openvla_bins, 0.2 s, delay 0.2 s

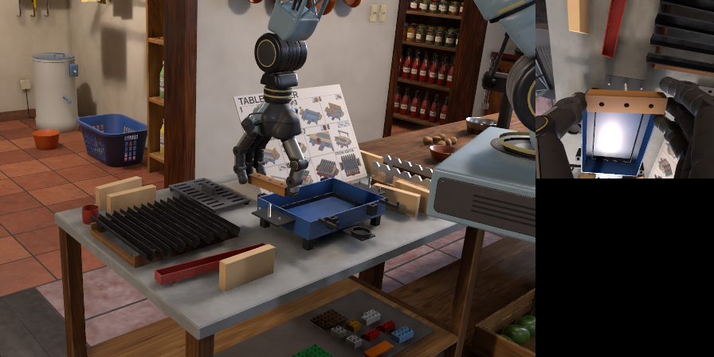R 8 1 1330, -7 94 34, -73 -28 62, 105, tips 0 -63 176, 30 56 178, 0 66 178, -30 56 178. Base. Camera 599, 5 -94 -33

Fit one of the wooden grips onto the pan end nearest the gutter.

127 131 129 128 129 130 152 128 127 127 128 128 128 128 130 129 128 128 128 128 128 128
